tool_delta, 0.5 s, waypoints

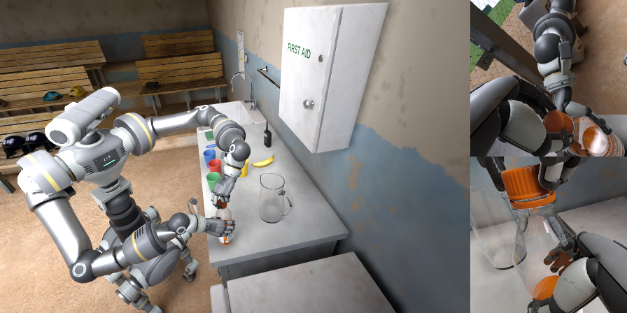R -84 702 556, 32 65 69, 91 0 -42, 48, tips 10 8 104, 18 70 106, 4 67 106, -10 68 103, -23 68 92. L -86 584 547, -1 100 -1, 66 1 75, 30, tips 21 -18 104, 19 -61 106, 5 -59 106, -9 -36 47, -18 -36 43. Camera 820, -4 57 82, 100 7 0

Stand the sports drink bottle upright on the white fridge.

R501500499501500500485t498517498i500499500m501486497r500496500l500500500 L500500500500500501518t492508499i500491499m501491499r500502505l501503504
